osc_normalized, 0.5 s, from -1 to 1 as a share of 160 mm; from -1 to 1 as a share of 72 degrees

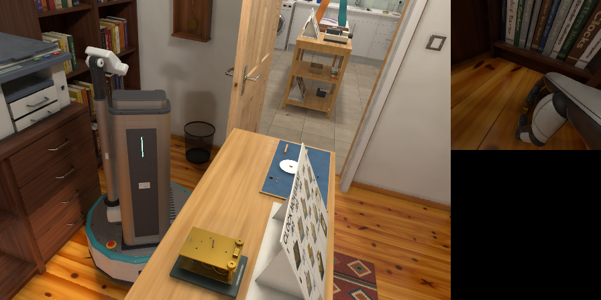R 643 199 0, -31 20 -93, 47 88 3, 18, tips 24 39 155, 24 94 157, 9 62 105, -14 57 94, -30 56 84. Base. Camera -1295 -7 1537, 80 -25 -54, -23 -97 10

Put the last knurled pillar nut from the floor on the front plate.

[0.000, 0.000, 0.000, 0.000, 0.000, 0.000, 0.88, -0.003, 0.031, -0.003, 0.007, -0.058, 0.001, 0.000, 0.000, 0.000, 0.000, 0.000, 0.000, 0.000, 0.000, 0.000, 0.000, 0.000, 0.000]
